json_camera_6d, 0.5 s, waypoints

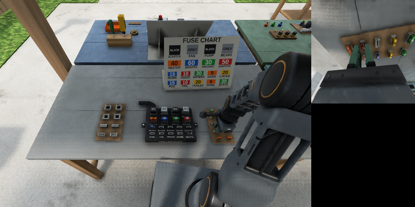R 308 120 724, 0 58 81, 0 -81 58, 14. Base. Head 8 54. Camera 703, 0 -59 -81
{"arm": {"position": [0.308, 0.120, 0.724], "rotation": [-1.000, 0.004, 0.003, -0.002, -0.812, 0.584], "gripper": 0.014}, "base": [0.000, 0.000, 0.000], "head": [0.139, 0.939]}

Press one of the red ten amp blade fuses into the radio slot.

{"arm": {"position": [0.308, 0.126, 0.732], "rotation": [-1.000, 0.005, 0.004, -0.002, -0.811, 0.584], "gripper": 0.014}, "base": [0.000, 0.000, 0.000], "head": [0.137, 0.939]}
